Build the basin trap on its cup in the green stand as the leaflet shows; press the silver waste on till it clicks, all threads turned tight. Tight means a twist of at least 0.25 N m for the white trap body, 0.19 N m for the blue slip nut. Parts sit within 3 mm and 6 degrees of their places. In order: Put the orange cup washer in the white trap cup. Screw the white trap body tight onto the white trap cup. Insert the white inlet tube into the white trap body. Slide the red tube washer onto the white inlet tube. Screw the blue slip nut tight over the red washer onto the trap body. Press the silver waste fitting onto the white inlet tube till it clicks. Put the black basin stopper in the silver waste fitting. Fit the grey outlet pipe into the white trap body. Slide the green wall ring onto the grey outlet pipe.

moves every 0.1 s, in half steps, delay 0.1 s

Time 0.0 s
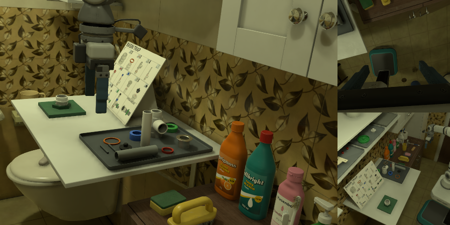C517 R469555447500600500537500407110e380473457

hold
B503500500
B512500500
B523500500
B532500500
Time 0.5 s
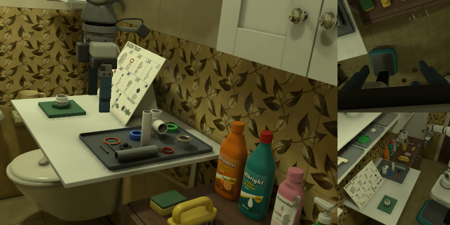C517 R474555449501600500537500407110e385473459

B538500500
B541500500
B542500500
B539500500
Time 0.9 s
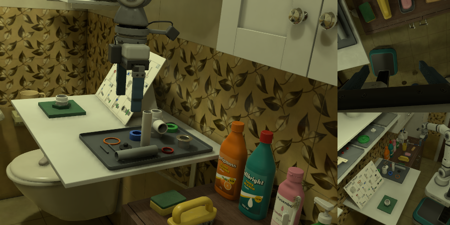C517 R490555456500600500537500407110e401473466

B532500500
B523500500
B512500500
hold
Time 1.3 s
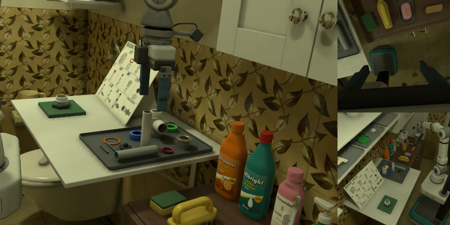C517 R500555460500600500537500407110e411473469

hold
hold
hold
R491506522500494500466
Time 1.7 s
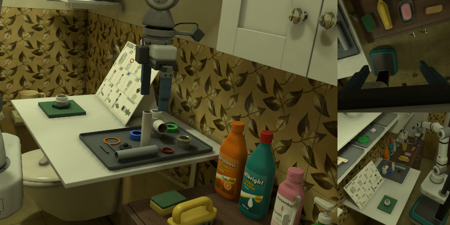C517 R500555459500600500537500407110e411473469

R482512547500486500500
R474518574500476500500
R467522590500470500500
R462524599500470500500
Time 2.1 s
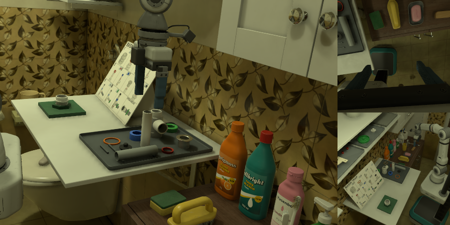C517 R495559474500600500552500414090e406472472

R461526601500470500500
R464526600502468501500
R464526600502468501500
R463526602502468501500
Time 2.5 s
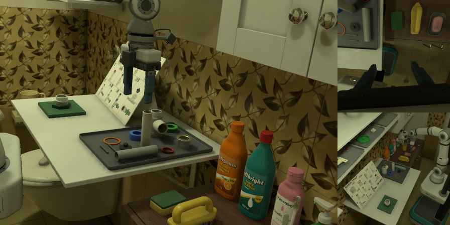C517 R487565496500600500570499429076e403472475

R463526602502468501500
R464526600502468501500
R464528600502468501500
R463528602502468501500
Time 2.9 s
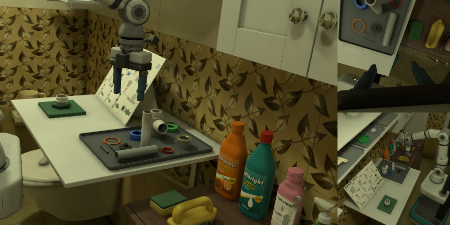C517 R479570518500600500585500448076e405473479

R463526602500468500500
R463526602500470500500
R463528602501468502500
R465538596501464502500
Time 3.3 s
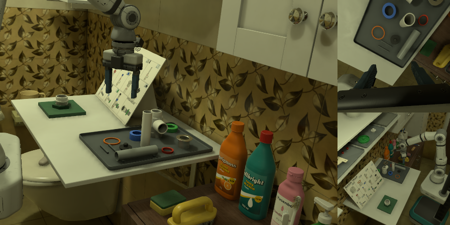C517 R471576540500600499595500469076e409474487

R469552589502464501500
R476574568502478501500
R484592545
R494602521
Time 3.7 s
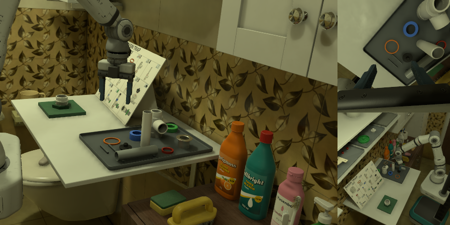C517 R466592555500600499599500486076e416479500

R498602508
R498582499
R499556498
R501528498
